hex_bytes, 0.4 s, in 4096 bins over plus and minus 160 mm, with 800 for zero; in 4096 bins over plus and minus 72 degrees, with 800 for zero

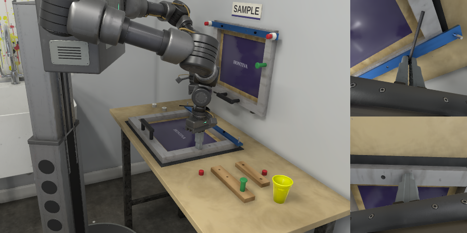R 109 565 1101, 0 100 0, -77 0 -64, 0. L 119 530 1458, 6 100 -2, 30 0 95, 5. Base. Camera 602, 1 37 93, 100 -3 0

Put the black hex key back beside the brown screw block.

800800800800800800FFF8077F57EC7FB7FD7C9FFF800800800
